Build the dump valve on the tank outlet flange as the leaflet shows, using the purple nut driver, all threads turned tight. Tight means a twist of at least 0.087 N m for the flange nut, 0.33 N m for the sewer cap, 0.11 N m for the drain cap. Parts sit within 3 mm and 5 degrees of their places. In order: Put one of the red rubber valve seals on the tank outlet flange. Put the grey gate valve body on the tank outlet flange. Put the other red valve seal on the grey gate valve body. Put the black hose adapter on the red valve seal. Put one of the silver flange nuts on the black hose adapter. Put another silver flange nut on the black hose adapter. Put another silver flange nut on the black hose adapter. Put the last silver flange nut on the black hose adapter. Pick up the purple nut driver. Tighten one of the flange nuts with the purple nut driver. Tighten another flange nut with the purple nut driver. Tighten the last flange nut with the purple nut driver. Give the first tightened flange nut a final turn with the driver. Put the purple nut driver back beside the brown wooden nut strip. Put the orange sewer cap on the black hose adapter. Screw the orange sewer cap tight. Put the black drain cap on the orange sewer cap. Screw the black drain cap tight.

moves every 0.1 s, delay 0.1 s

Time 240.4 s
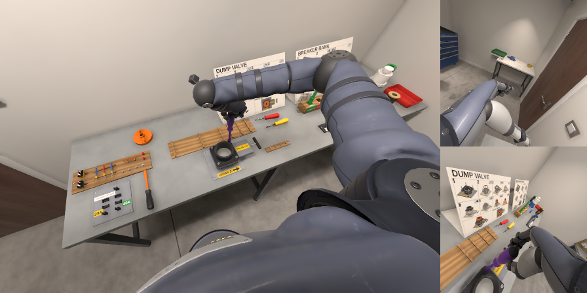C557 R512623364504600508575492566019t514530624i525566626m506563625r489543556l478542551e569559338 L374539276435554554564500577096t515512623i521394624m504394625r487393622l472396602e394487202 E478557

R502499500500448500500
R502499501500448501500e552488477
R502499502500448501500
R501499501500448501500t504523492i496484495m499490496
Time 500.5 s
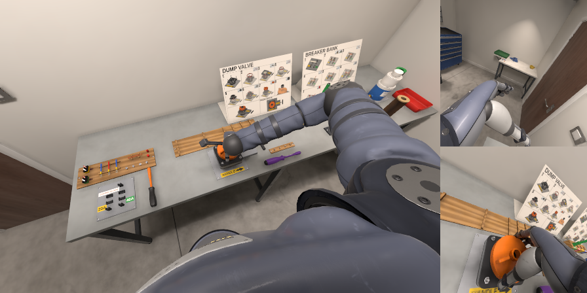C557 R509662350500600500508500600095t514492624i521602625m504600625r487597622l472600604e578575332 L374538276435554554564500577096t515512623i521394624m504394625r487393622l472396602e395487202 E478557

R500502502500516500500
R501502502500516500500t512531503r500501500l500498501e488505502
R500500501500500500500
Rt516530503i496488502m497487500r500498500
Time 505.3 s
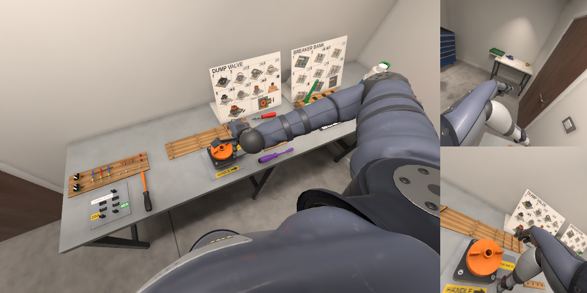C557 R514642349495599515486485598096t515488623i521606624m504606625r487607622l472605602e592566328 L374539276435554554564500577096t515512623i521394624m504394625r487393622l472396602e395487201 E478557

B500500451
L500500501 B500500445
B500500440
R501500500 B500500435
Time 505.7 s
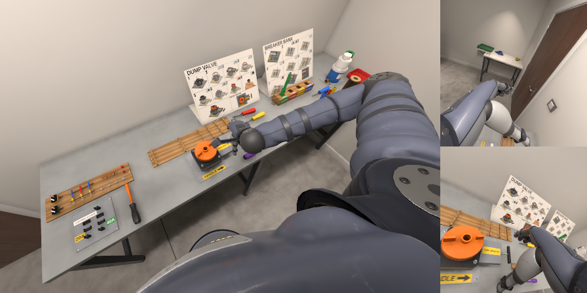C557 R514642349495599515486485598096t515488623i521606624m504606625r487607622l472605602e591566329 L374538276435554554564500577096t515512623i521394624m504394625r487393622l472396602e395487200 E478557

B500500430
B500500426
L501500500 B500500423
B500500420
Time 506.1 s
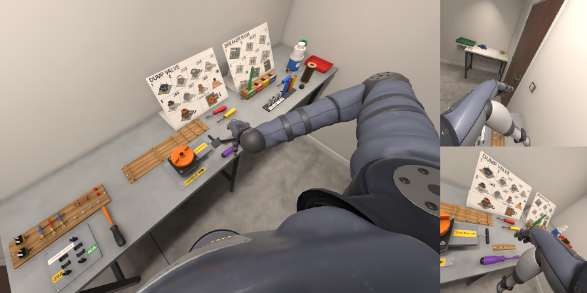C557 R514642348495599515486485598096t515488623i521606624m504606625r487607622l472605602e591566329 L374538276435554554564500577096t515512623i521394624m504394625r487393622l472396602e395487200 E478557

B500500417
B500500415
B500500414
B500500414
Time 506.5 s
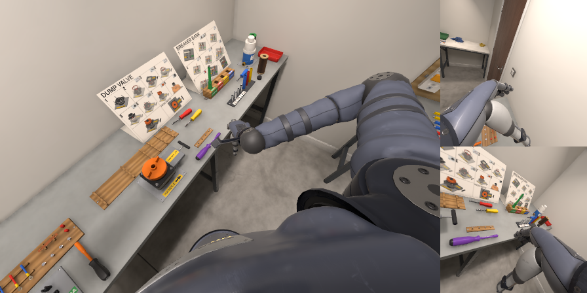C557 R514642348495599515486485598096t515488623i521606624m504606625r487607622l472605602e591566329 L374539276435554554564500577096t515512623i521394624m504394625r487393622l472396602e396487199 E478557

B500500414
B500500415
B500500417
B500500419
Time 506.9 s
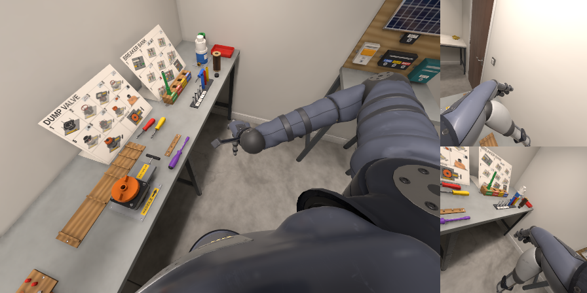C557 R514642348495599515486485598096t515488623i521606624m504606625r487607622l472605602e594566326 L374539276435554554564500577096t515512623i521394624m504394625r487393622l472396602e395486203 E478557

B500500421
B500500424
B500500429
B500500433
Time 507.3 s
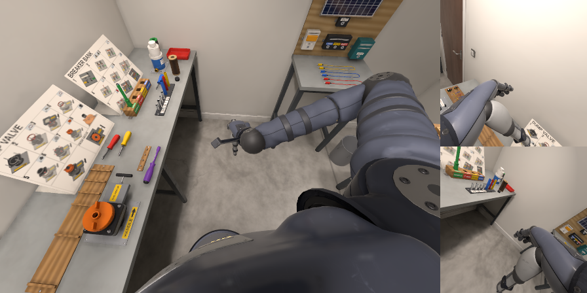C557 R514642348495599515486485598096t515488623i521606624m504606625r487607622l472605602e591566329 L374538276435554554564500577096t515512623i521394624m504394625r487393622l472396602e395486200 E478557

B500500438
B500500444
B500500450
B500500456
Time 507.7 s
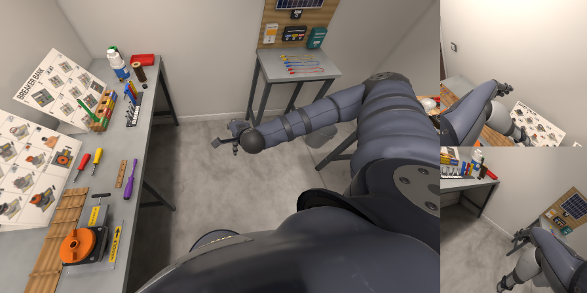C557 R514642348495599515486485598096t515488623i521606624m504606625r487607622l472605602e592566328 L374538276435554554564500577096t515512623i521394624m504394625r487393622l472396602e395486201 E478557

L499500498 B500500462
B500500469
B500500476
R499500500 B500500484
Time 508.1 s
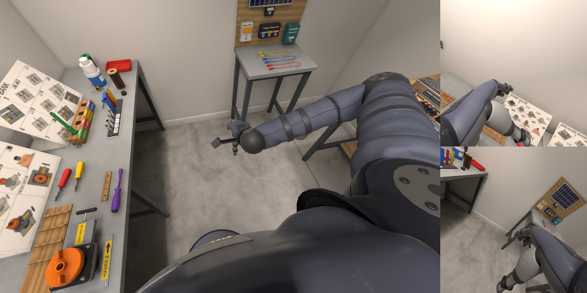C557 R514642348495599515486485598096t515488623i521606624m504606625r487607622l472605602e594566326 L374538276435554554564500577096t515512623i521394624m504394625r487393622l472396602e395487202 E478557

R498500500 L499500499 B500500491
B502500497
B508500500
B517500501
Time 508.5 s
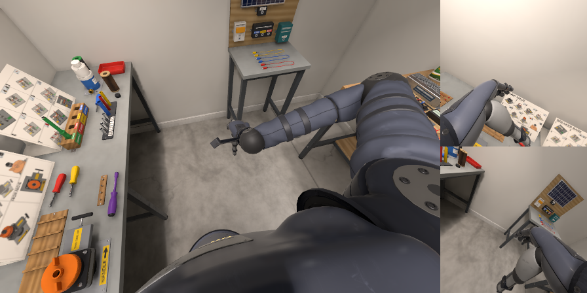C557 R513642349495599515486485598096t515488623i521606624m504606625r487607622l472605602e593566327 L374538276435554554564500577096t515512623i521394624m504394625r487393622l472396602e395487202 E478557

L499501503 B526500501
B535500500
R499502504499500500500 B544500500
B552500500
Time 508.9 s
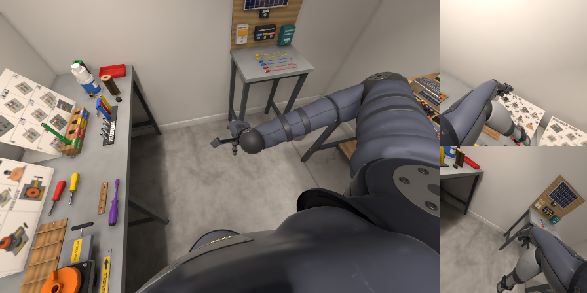C557 R513642349495599515486484598096t515488623i521606624m504606625r487607622l472605602e593566328 L374538276435554554564500577096t515512623i521394624m504394625r487393622l472396602e394487203 E478557

B558500501
R499500501 B563500500
B567500500
B569500500
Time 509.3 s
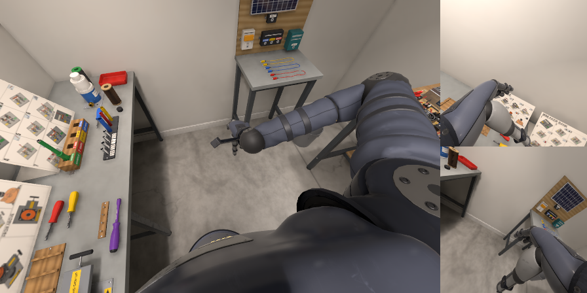C557 R513642349495599514486485598096t515488623i521606624m504606625r487607622l472605602e593566327 L374538276435554554564500577096t515512623i521394624m504394625r487393622l472396602e394487203 E478557

B570500500
B570500500
B568500500
B565500500
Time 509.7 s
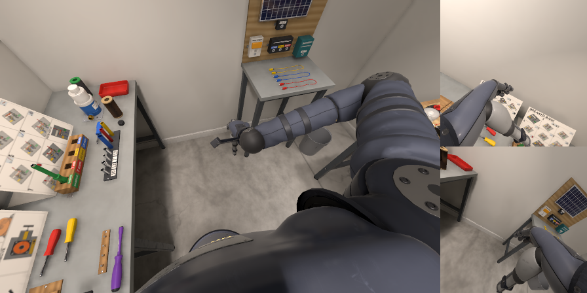C557 R513642348495599514486485598096t515488623i521606624m504606625r487607622l472605602e594566326 L374539276435554554564500577096t515512623i521394624m504394625r487393622l472396602e395487202 E478557

B561500500
B555500500
B548500500
B541500500
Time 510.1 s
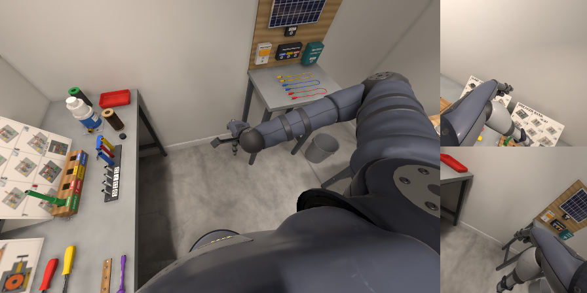C558 R514642348495599514486485598096t515488623i521606624m504606625r487607622l472605602e595566323 L374539276435554554564500577096t515512623i521394624m504394625r487393622l472396602e396487199 E478557

B532500500
B523500500
B513500500
hold
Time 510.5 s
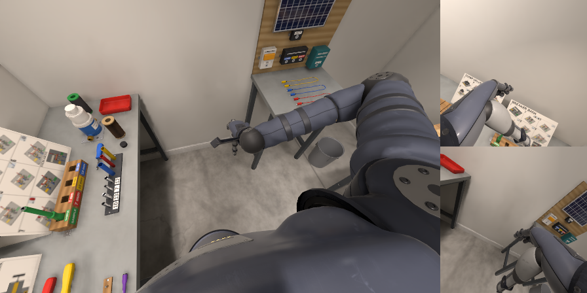C558 R514642348495599514486485598096t515488623i521606624m504606625r487607622l472605602e594566325 L374539276435554554564500577096t515512623i521394624m504394625r487393622l472396602e395487201 E478557

hold
B501500500
B503500500
B504500500
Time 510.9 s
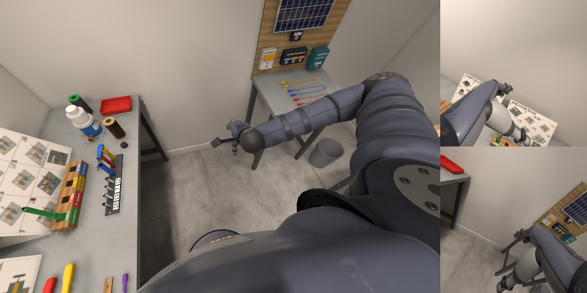C557 R513641349494599515486485598096t515488623i521606624m504606625r487607622l472605602e593566327 L374538276435554554564500577096t515512623i521394624m504394625r487393622l472396602e394487203 E478557

B504500500
B505500500
B506500500
B507500500
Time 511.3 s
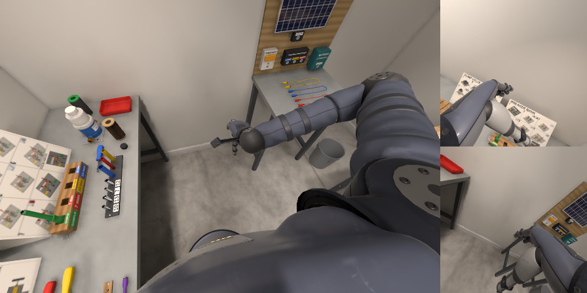C557 R513642348495599514486485598096t515488623i521606624m504606625r487607622l472605602e594566326 L374539276435554554564500577096t515512623i521394624m504394625r487393622l472396602e395487202 E478557

B508500500
B508500500
B509500500
B509500500
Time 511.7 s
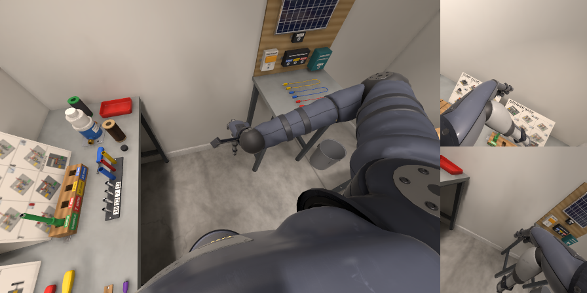C557 R513642349495599514486485598096t515488623i521606624m504606625r487607622l472605602e594566326 L374538276435554554564500577096t515512623i521394624m504394625r487393622l472396602e395487202 E478557

B510500500
B510500500
B511500500
B511500500
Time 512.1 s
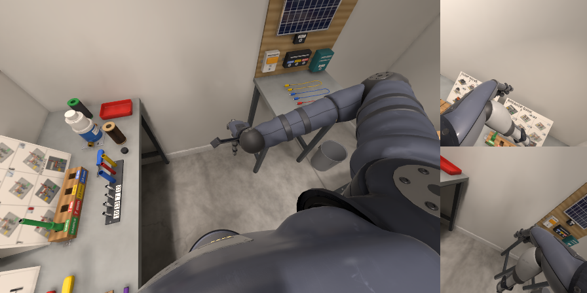C557 R513642349495599514486485598096t515488623i521606624m504606625r487607622l472605602e594566326 L374538276435554554564500577096t515512623i521394624m504394625r487393622l472396602e395487202 E478557

B511500500
B511500500
B511500500
B511500500
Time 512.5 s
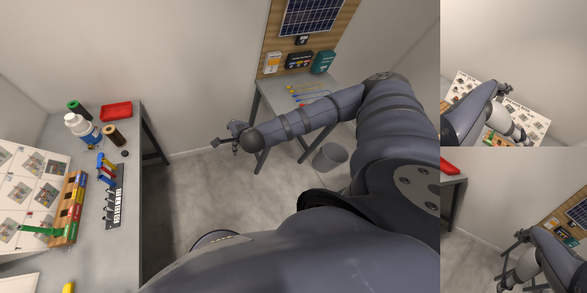C557 R513642348495599514486485598096t515488623i521606624m504606625r487607622l472605602e594566326 L374538276435554554564500577096t515512623i521394624m504394625r487393622l472396602e395487202 E478557

B510500500
B510500500
B510500500
B510500500
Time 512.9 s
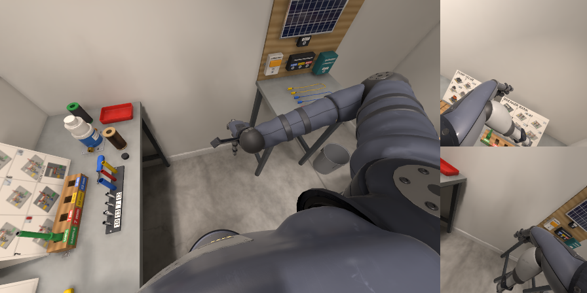C557 R513642349495599514486485598096t515488623i521606624m504606625r487607622l472605602e594566327 L374538276435554554564500577096t515512623i521394624m504394625r487393622l472396602e395487202 E478557

B509500500
B508500500
B508500500
B507500500
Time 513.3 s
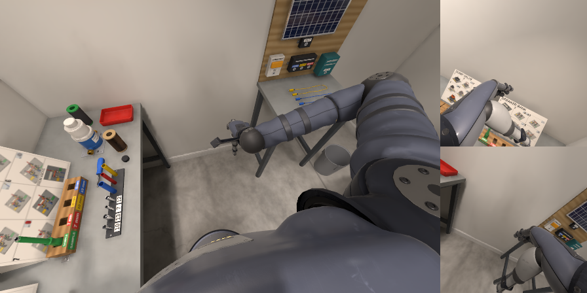C557 R513642348495599514486485598096t515488623i521606624m504606625r487607622l472605602e594566326 L374539276435554554564500577096t515512623i521394624m504394625r487393622l472396602e395487202 E478557

B506500500
B506500500
B505500500
B504500500
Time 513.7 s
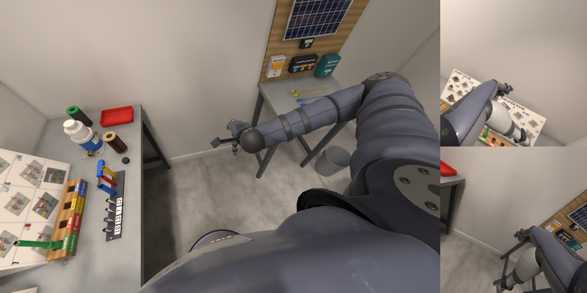C557 R513642349495599514486485598096t515488623i521606624m504606625r487607622l472605602e594566326 L374538276435554554564500577096t515512623i521394624m504394625r487393622l472396602e395487202 E478557

hold
B502500500
hold
hold
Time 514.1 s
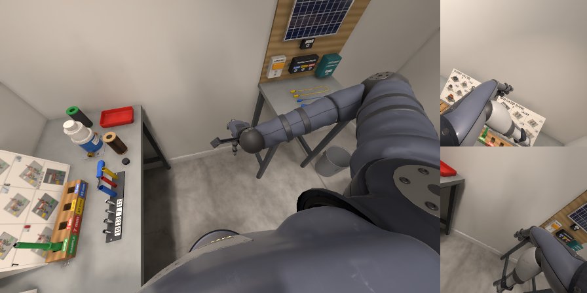C557 R513642349495599514486485598096t515488623i521606624m504606625r487607622l472605602e594566326 L374538276435554554564500577096t515512623i521394624m504394625r487393622l472396602e395487202 E478557

hold
hold
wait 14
B500500501
B500500507
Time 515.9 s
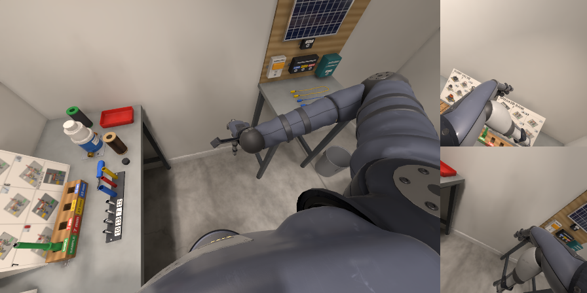C557 R513642349495599514486485598096t515488623i521606624m504606625r487607622l472605602e594566327 L374538276435554554564500577096t515512623i521394624m504394625r487393622l472396602e395487202 E478557

B500500517
B500500529
B500500539
R498500499 L498500498 B500500548
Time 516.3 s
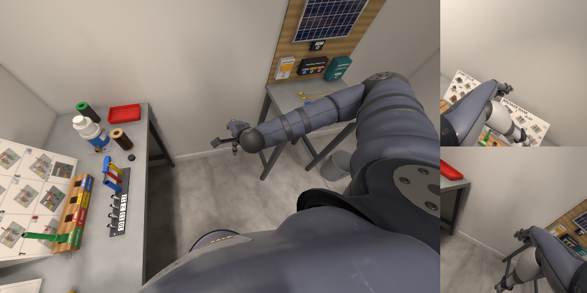C557 R513642348494599514486485598096t515488623i521606624m504606625r487607622l472605602e595566325 L374538276435554554564500577096t515512623i521394624m504394625r487393622l472396602e394487204 E478557

B500500557
B500500565
R499499500 L500500499 B500500571
B500500575
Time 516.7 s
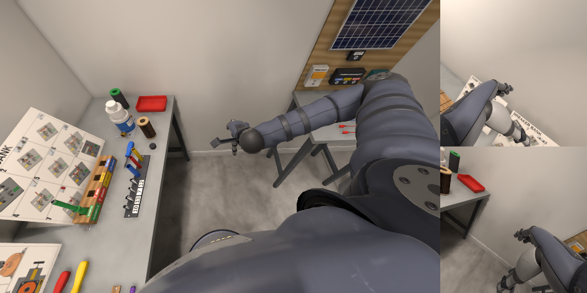C557 R513642348495599514486485598096t515488623i521606624m504606625r487607622l472605602e596566324 L374538276435554554564500577096t515512623i521394624m504394625r487393622l472396602e394487205 E478557

B500500578
L500500499 B500500580
B500500581
L500500499 B500500581
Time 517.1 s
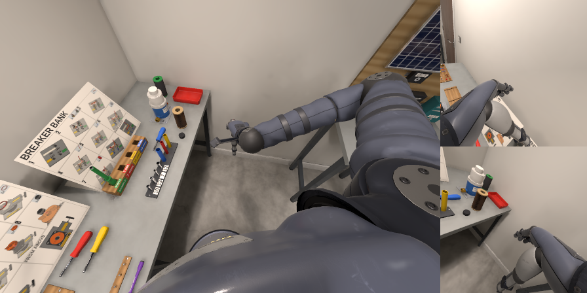C557 R513642349495599514486485598096t515488623i521606624m504606625r487607622l472605602e596566324 L374538276435554554564500577096t515512623i521394624m504394625r487393622l472396602e394487205 E478557

B500500578
B500500574
B500500568
B500500562
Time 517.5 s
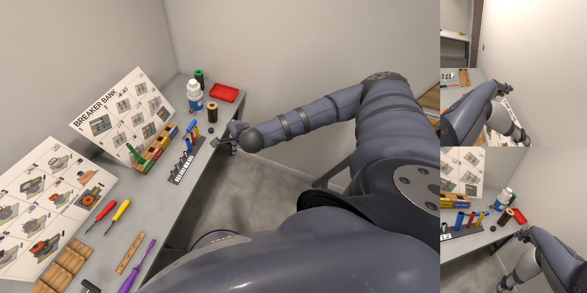C557 R513642349495599514486485598096t515488623i521606624m504606625r487607622l472605602e596566324 L374539275435554554564500577096t515512623i521394624m504394625r487393622l472396602e394487205 E478557

B500500554
R501500500 B500500545
B500500534
L501500501 B500500524
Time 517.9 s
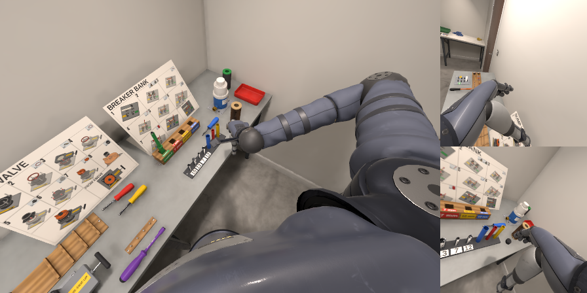C557 R513642349495599514486485598096t515488623i521606624m504606625r487607622l472605602e595566326 L374539275435554554564500577096t515512623i521394624m504394625r487393622l472396602e394487203 E478557

R502500500 B500500514
L502499502
hold
hold
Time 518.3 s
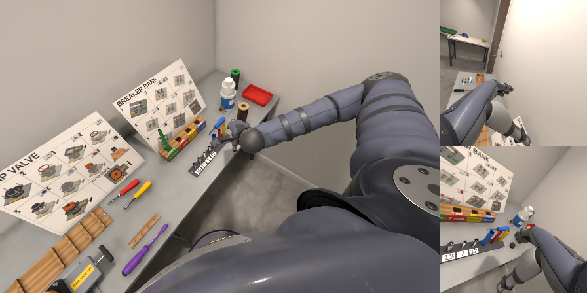C557 R513642349495599514486485598096t515488623i521606624m504606625r487607622l472605602e594566327 L374538276435554554564500577096t515512623i521394624m504394625r487393622l472396602e395487202 E478557

L500500500
hold
hold
hold
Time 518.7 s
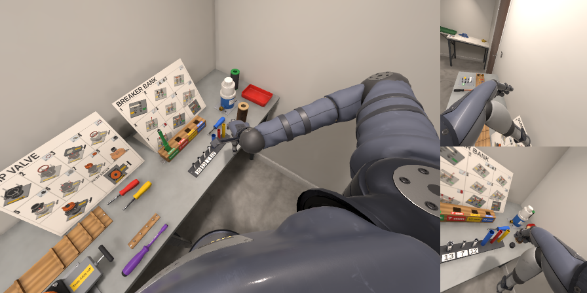C557 R513642349495599514486485598096t515488623i521606624m504606625r487607622l472605602e593566327 L374538276435554554564500577096t515512623i521394624m504394625r487393622l472396602e395487202 E478557

Rr500494501l500499501
Ri501500500m501500500r500467498l501483506
Ri502500500m502500500r502439474l505451501
Ri502500500m502500500r503447453l507438474
Rr503473454l505458453
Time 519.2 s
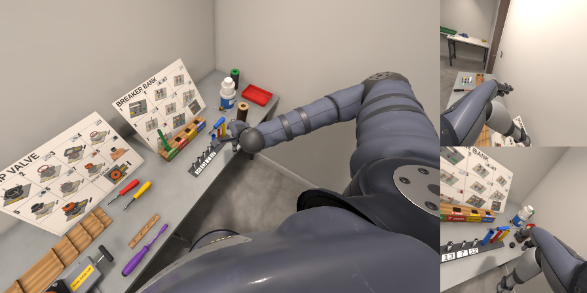C557 R513642349495599514486485598096t515488623i522606624m505606625r487567616l474580609e593566327 L374538276435554554564500577096t515512623i521394624m504394625r487393622l472396602e395487202 E478557

Rl502486463
Rl500500484
Rr500500495l501500495
Rr500501496l500501496
